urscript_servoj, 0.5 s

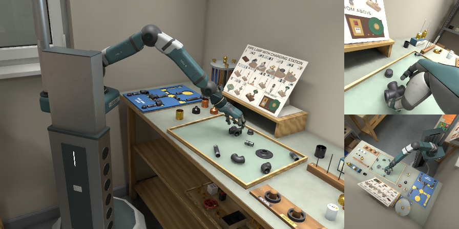R joints 82 51 85 2 36, 191 -695 61, 37 -13 -92, -34 -94 -1, 38, tips 15 11 125, 15 83 125, 6 44 74. Torso joints 664. Base. Camera -1247 -819 743, 87 27 -41, 31 -95 3
servoj([1.4300, 0.8844, 1.4782, 0.0361, 0.6267])
rq_move(155)
set_thumb([0.015, 0.011, 0.125])
set_index([0.015, 0.083, 0.125])
set_middle([0.006, 0.044, 0.074])
set_torso([0.664])
set_base([0.000, 0.000, 0.0000])

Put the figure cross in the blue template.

servoj([1.4283, 0.9477, 1.4650, -0.0183, 0.6281])
rq_move(156)
set_index([0.016, 0.083, 0.125])
set_middle([0.006, 0.043, 0.074])
set_base([0.000, 0.000, -0.0002])
